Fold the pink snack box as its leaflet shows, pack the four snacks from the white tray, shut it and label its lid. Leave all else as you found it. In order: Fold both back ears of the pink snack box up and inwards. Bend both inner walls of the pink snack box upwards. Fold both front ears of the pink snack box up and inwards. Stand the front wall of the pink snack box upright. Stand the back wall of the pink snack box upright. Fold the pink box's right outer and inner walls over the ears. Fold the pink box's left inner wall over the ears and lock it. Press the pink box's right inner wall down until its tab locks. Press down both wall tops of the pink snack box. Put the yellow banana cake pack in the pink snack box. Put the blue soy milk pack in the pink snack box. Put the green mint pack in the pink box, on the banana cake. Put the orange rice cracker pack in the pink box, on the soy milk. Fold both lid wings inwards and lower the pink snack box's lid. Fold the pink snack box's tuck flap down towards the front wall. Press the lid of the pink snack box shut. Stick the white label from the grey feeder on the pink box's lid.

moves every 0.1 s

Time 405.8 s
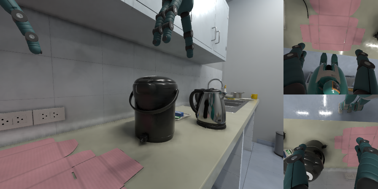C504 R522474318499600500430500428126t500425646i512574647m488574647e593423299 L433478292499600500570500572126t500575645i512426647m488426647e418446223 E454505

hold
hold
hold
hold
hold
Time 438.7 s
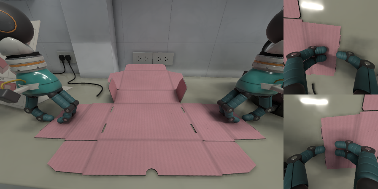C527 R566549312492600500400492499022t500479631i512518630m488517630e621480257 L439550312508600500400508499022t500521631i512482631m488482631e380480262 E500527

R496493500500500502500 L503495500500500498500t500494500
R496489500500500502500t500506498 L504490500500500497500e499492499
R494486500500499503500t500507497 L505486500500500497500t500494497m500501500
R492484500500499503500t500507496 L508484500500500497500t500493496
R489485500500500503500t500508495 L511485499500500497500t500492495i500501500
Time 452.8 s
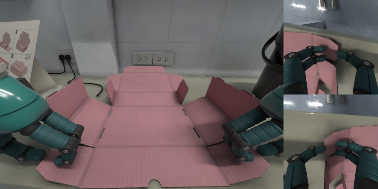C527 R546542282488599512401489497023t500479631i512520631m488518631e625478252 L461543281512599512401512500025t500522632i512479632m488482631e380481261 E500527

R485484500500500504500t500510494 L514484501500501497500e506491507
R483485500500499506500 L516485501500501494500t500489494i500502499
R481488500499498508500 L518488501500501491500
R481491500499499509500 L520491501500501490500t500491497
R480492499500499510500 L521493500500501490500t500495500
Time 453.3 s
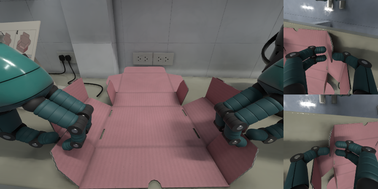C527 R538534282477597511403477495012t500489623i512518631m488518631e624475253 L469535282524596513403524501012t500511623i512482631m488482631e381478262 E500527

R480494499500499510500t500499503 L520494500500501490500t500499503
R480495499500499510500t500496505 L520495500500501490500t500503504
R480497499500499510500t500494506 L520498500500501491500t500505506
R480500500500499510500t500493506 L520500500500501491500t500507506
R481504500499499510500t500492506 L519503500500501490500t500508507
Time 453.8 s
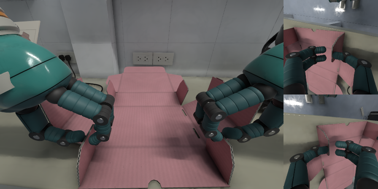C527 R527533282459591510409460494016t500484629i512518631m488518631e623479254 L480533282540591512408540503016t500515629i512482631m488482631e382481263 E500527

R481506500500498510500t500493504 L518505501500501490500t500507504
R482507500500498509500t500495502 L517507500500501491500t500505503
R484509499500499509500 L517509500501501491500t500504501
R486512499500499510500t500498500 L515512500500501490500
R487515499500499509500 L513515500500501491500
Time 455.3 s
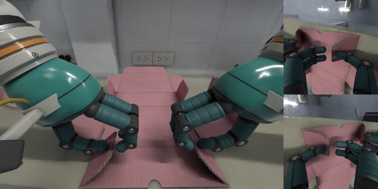C527 R519536282458590510409459493020t500481630i512518631m488518631e618487258 L488537282541590512409541504021t500520630i512482631m488482631e388489266 E500527

R511491501500502485500 L489491501499498515500
R511492500500502486500 L488492500499499515500
R513495500500501487500 L487495500500499513500
R514498500500501487500 L487498500500498512500
R513498500500502487500 L486498500500498513500
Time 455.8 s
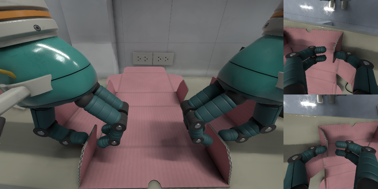C527 R526534282480597512402481496020t500481630i512518631m488518631e612480265 L481534282519597513402519501020t500519630i512482631m488482631e394481273 E500527

R513505500501502487500t500501499i500499499m500499499 L487505500501499513500t500499499i500501499m500501499
R513519499504502487500t500504498i500496498m500497498 L488519499504499513500t500496498i500504498m500503498
R510522499504501489500t500505500i500495500m500495500 L490521499504498511500t500495500i500505500m500505500
R505511500 L495510499
R503502500501500499500t500503501i500496501m500496501 L498502500t500497501i500504501m500504501
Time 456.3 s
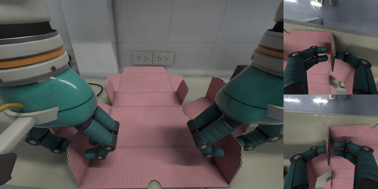C527 R532540282500599517400500498011t500485629i512514630m488514630e608482269 L475540282500599517400500498011t500514629i512486631m488487630e400482276 E500527

Rt500503500i500495500m500495500 L498501499t500497500i500505500m500504500
R501499502498500499500t500503500i500495500m500495500 L498500501498500501500t500497500i500505500m500505500
R501498506494501496500t500503500i500495500m500495500e493493508 L499498506494500503500t500496500i500505500m500505500
R500497509489501495500t500504500i500495500m500495500 L500496510489500505500t500496500i500505500m500505500
R500497511482500494500t500504500i500495500m500495500 L500497510482500506500t500496500i500505500m500505500
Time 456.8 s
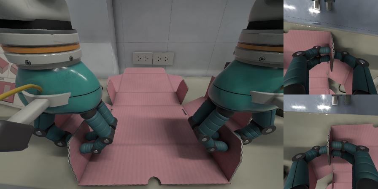C527 R533539284506600505400506498001t500489630i512508631m488507631e606479272 L474539284494600505400494498001t500510630i512492631m488492631e401480278 E500527

R500497512478500494500t500500499i500499500m500499500 L500497511478500506500t500498498i500502498m500502498
R499498512477500494500t500506495i500495496m500495497 L500498512477500506500t500491493i500507494m500507495
R499499511478499495500t500513490i500490492m500490493 L500499512477501504500t500485488i500512491m500512492
R500500511478499497500t500517487i500487491m500487491 L500500511477501502500t500484487i500513491m500513492e519501507
R501501511478500499500i500487491e478497511 L499501511478500501500t500483488i500514492m500514493e519496507
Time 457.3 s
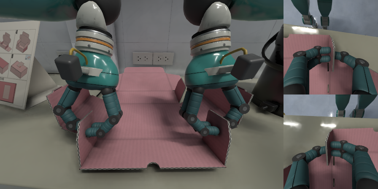C527 R532538289514592462401512493000t500490629i512506630m488507629e594480278 L474538289487592462401488504000t500509629i512493630m488493629e411480282 E500527

R502503511479500499500t500517488i500486491m500486492e477490512 L498503511479500501500t500484488e521497507
R502504512481500499500e476491511 L498504511481500500500i500514491e522498507
R502504511485500499500e477495510 L498505511485500500500e521498506
R502505511491500499500i500485490e481496507 L498505511491500501500e518497505
R502508511e486498505 L498508510e514498504
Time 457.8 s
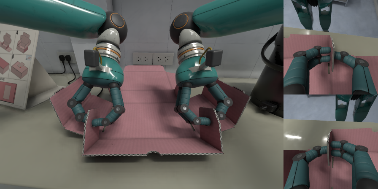C527 R532538294514578439401510490000t500491629i512507630m488507630e582476284 L474538294488578439401490507000t500509629i512493630m488493629e422478286 E500527

R502510512502500498500e492496504 L498511512502500502500e508498503
R501513513508500498500e498493502 L499513512507500502500e501498502
R501515512513500499500e506493500 L499516512513501502500e494497500
R501516510517500499500 L499517510517501502500e489495499
R501516508519500500500 L499517508519499500500t500485490m500515490e483495497
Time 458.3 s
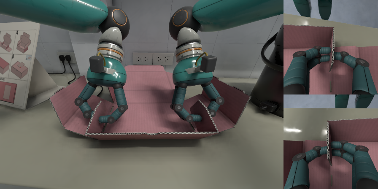C527 R531541300514588455401512492000t500491627i512507629m488507631e581471285 L475542300487588455401488505000t500509627i512493628m488492631e423475286 E500527

R501516505520501502500e523500493 L499516505519498498500e478498495
R501513502518502504500i500486493m500484489 L499513502518498497500e476501494
R501509500515502504500 L499510500515498497500
R501506498510501503500 L500507498511498497500
R500505498505501501500
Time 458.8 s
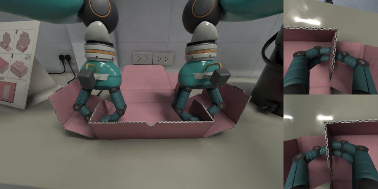C527 R531543302507597478400507496000t500491627i512506629m488507632e591469281 L475544302494597478400494500000t500509627i512494628m488492632e412473284 E500527

hold
hold
R500507500495501500500 L502508500495500500500
R500509501489501500500 L503509501489500500500
R500510502487500500500 L504510502487499500500
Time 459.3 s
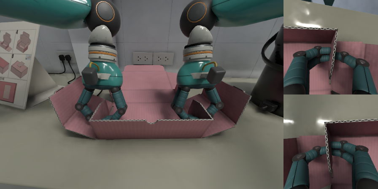C527 R531544303507594468400506496000t500491627i512506629m488507632e590471282 L475545303494594468400494501000t500509627i512494628m488492632e415474284 E500527

R500510501487500499500 L504511502487499500500
R500510500487500499500 L503510501487499501500
R500510500487500499500 L503510500487499501500
R500510500487500499500 L503511500487500500500
R500510499489501499500 L502510500489500500500
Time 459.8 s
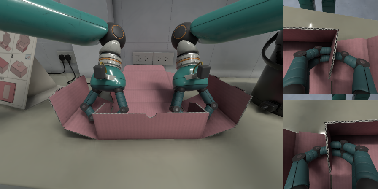C527 R531546304508583445400505494000t500491628i512506629m488507631e579478284 L476546304494583444400495503000t500509627i512495629m488492632e425481286 E500527

R500508498498501499500 L502509498499499501500
R500507498509500499500 L502508498509499501500
R500507498514500499500 L502508498514499501500
R500507498514500500500 L502508498515499501500
R500507498514500500500e517490495 L502508499515499501500e485491497
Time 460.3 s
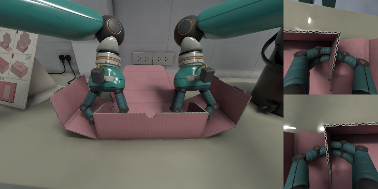C527 R531546304507591459400506494000t500491627i512506629m488507632e584476284 L476547304494591459400494502000t500510628i512495628m488492632e421479285 E500527

R500506499515501500500 L502507499514499501500e487490497
R500506499515501499500 L502507499514499501500
R500506499514500499500 L502506499514499500500
R500506499509500500500 L502506499509499500500
hold
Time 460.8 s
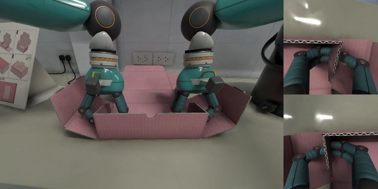C527 R531547305507597479400506496000t500491627i512506629m488507632e590471281 L476548304494597478400494500000t500510628i512495628m488492632e414475284 E500527

hold
L502504500
L501502500t500487492i500509496m500512492
L501501500t500495498i500503499m500504498
Lt500501500i500499500m500499500
Ri500486491m500485489 Lt500502500i500498500m500498500
L501502500t500504500i500496500m500497500
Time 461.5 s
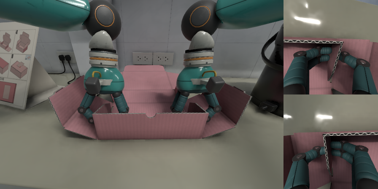C527 R531547304507597478400506496000t500491627i512506629m488507632e591471281 L476547304494597478400494500001t500511628i512495628m488491632e414474284 E500527

Lt500505500i500495500m500496499
Lt500514500i500486501m500486498
Lt500512501i500486502
Lt500508501m500491499
Lt500501501
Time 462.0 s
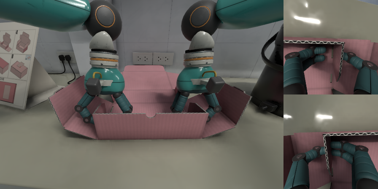C527 R531547304507597479400506496000t500491627i512506629m488507632e591471281 L476548304494598479400493500028t500524629i512480630m488478630e414474284 E500527

hold
hold
L500498500i500499500
L500482500
L500464501
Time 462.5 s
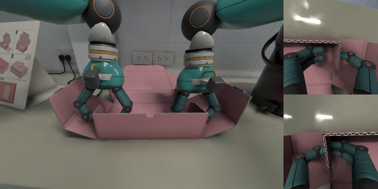C527 R531547304507597478400506496000t500491627i512506629m488507632e591471281 L476544304493598479400493500029t500523629i512478630m488478630e414473284 E500527

L500456501
L499457501500498501500t500504500i500496500m500496500
L498465505503489505500t500508500i500492500m500492500e501475500
L496474510505478508500t500504500i500496500m500496500
L495479513505473510500t500508502i500490504m500490504
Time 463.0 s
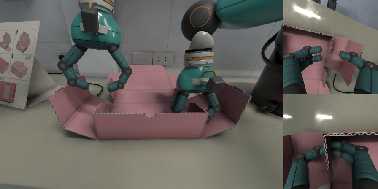C527 R531547304507597478400506496000t500491627i512506629m488507632e591471281 L475522307490598483404486477040t500529630i512472630m488472631e413460284 E500527

L495481515505473511500t500503502i500498500m500498500
L496484518506473510500t500506504i500490507m500490507
L497486520507473510500t500506505i500494506m500494505
L497490523506473510500t500512512i500486513m500487513
L498495525506473510500t500507507i500497503m500497503e522492504
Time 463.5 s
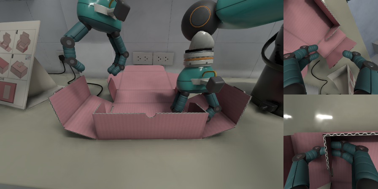C527 R531547304507597479400506496000t500491627i512506629m488507632e591471281 L473514318480597485432475431065t500541640i512458642m488458642e421454285 E500527

L499501526506473511500t500507508i500494506m500495506
L500505525507473511500t500501501i500501501m500501501
L500509524507473510500t500505503i500492504m500491504
L501511524507473510500t500501500i500500502m500500502
L501514523506473510500t500508501i500492502m500492502
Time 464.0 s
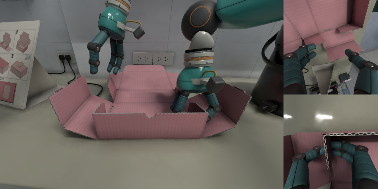C527 R531547304507597479400506496000t500491627i512506629m488507632e591471281 L473518331469594483482477404076t500547644i512454646m488454646e436455288 E500527

L502515520506475509500t500515501i500487501m500487501
L501510512504485506500t500524501i500479501m500478501
Lt500522501i500478500m500478500
Lt500513501i500485500m500485500
Lt500506500i500492499m500492499
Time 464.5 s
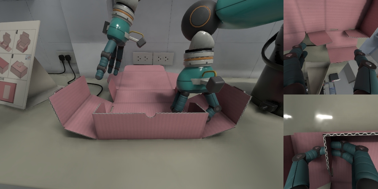C527 R531547304507597479400506496000t500491627i512506629m488507632e591471281 L473521335466592481502481402126t500573646i512429647m488429647e446460288 E500527

Lt500504499i500497500m500497500
Lt500502499
L501503501501500501500
L502514501503501506500
L503526500505502512500
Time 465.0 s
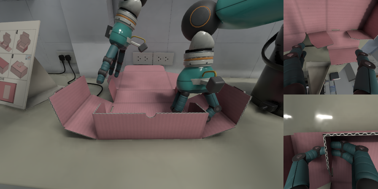C527 R531547304507597479400506496000t500491627i512506629m488507632e591471281 L473523335463591483502483401126t500575645i512426647m488426647e448461288 E500527

Rt500515491i500485491m500486490 L503531500506502515500
L503530500505502514500e526518496
L502522495501502508500e518513497
L501511490496501503500e505507498
L500498486493500500500
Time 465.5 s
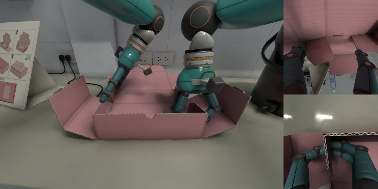C527 R531547304507597479400506496000t500491627i512506629m488507632e591471281 L474535332445583487502485401126t500574646i512426647m488426647e457469286 E500527

L501491482492500499500
L502487480495500500500
L503491477m500505502e485484502
L502495476499500500500e486481502
L501497476m500506502e487485501
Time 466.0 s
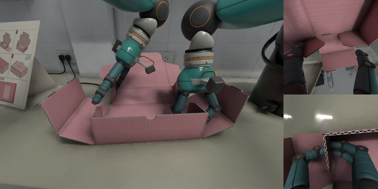C527 R531547304507597478400506496000t500491627i512506629m488507632e591471281 L475531320446582482502480402126t500575645i512424646m488425646e450462287 E500527

L503500479499497500500m500505502e492493500
L504502482500494501500i500503501
L504506484501494501500
L504508487503495501500i500505502
L502508492506496501500i500506502m500499500
